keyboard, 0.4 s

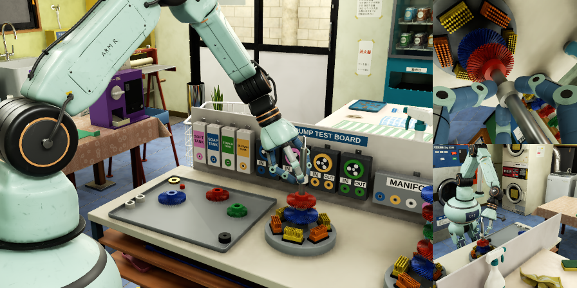R 194 436 1010, 44 87 -23, 78 -50 -37, 25, tips 0 -18 145, 20 9 146, -19 8 146. Base. Camera 1359, -1 33 95, 100 2 0

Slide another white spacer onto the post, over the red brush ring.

> a1 f29 x3 thumb 0 -3 0 index 4 3 1 middle -4 2 1
